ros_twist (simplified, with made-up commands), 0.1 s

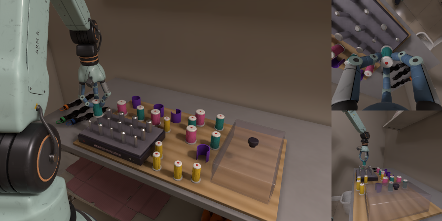R 407 143 157, 0 0 -100, -2 100 0, 25, tips 0 -21 146, 18 10 146, -18 10 146. Base. Camera -234 -344 578, 81 27 -51, 32 -95 0

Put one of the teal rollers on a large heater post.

twist: {linear: {x: 0.001, y: 0.001, z: -0.097}, angular: {x: 0.00, y: 0.00, z: 0.00}}
gripper: {position: 0.010}
thumb: {thumb_x: 0.000, thumb_y: 0.000, thumb_z: 0.000}
index: {index_x: 0.000, index_y: 0.000, index_z: 0.000}
middle: {middle_x: 0.000, middle_y: 0.000, middle_z: 0.000}
cmd_vel: {linear: {x: 0.000, y: 0.000}, angular: {z: 0.00}}
